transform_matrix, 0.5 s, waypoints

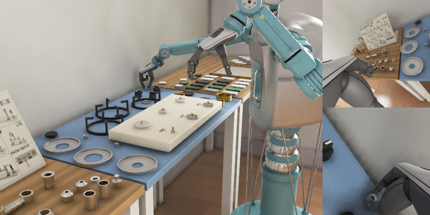R 632 -513 22, 0 -1 -100, 98 -20 0, 6, tips 15 32 124, 16 61 126, 7 45 64. L 389 488 341, 0 0 -100, -97 -25 0, 96, tips 15 12 123, 21 -106 124, 4 -106 125. Base. Camera 518 1619 628, 1 -95 -33, -100 -1 -2
right matrix: 0.203 0.979 0.000 0.632 0.979 -0.203 -0.006 -0.513 -0.006 0.001 -1.000 0.022; gripper: 0.006; thumb: 0.015 0.032 0.124; index: 0.016 0.061 0.126; middle: 0.007 0.045 0.064
left matrix: 0.248 -0.969 0.001 0.389 -0.969 -0.248 -0.002 0.488 0.002 0.000 -1.000 0.341; gripper: 0.096; thumb: 0.015 0.012 0.123; index: 0.021 -0.106 0.124; middle: 0.004 -0.106 0.125
base: 0.000 0.000 0.000

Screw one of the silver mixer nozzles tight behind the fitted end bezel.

right matrix: -0.197 0.980 -0.002 0.611 0.980 0.197 -0.003 -0.468 -0.003 -0.002 -1.000 0.062; gripper: 0.000; thumb: 0.016 0.038 0.122; index: 0.016 0.055 0.124
left matrix: 0.248 -0.969 0.001 0.389 -0.969 -0.248 -0.002 0.488 0.002 0.000 -1.000 0.342
